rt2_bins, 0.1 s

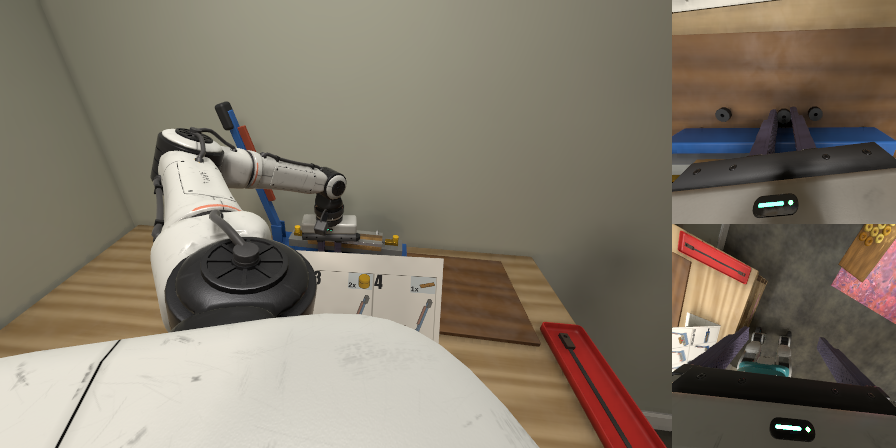R 435 -71 460, 0 0 -100, 0 -100 0, 128. L 181 690 33, 0 1 -100, -98 22 0, 25. Base. Head 80 32. Camera 86 88 566, 15 83 -53, 98 -18 0

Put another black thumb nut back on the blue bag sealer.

0 128 128 128 128 128 128 0 128 128 139 128 128 162 229 128 128 128 128 128
